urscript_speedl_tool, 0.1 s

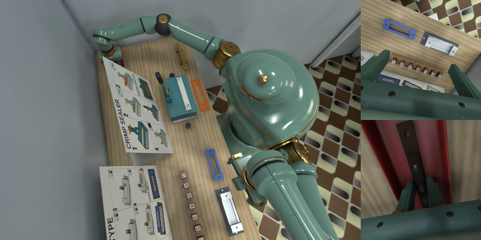R -366 856 663, 1 100 1, -97 1 -26, 22. L 172 598 41, 0 100 0, 39 0 -92, 110. Base. Camera 876, -2 93 37, 100 2 0

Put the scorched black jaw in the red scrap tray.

speedl(in_tool([-0.001, -0.001, 0.004, -0.02, 0.01, 0.01]), a=5) # right
rq_move(170) # right
speedl(in_tool([0.000, 0.000, 0.000, 0.00, 0.00, 0.00]), a=5) # left
rq_move(0) # left
set_base([0.000, 0.000, 0.00])
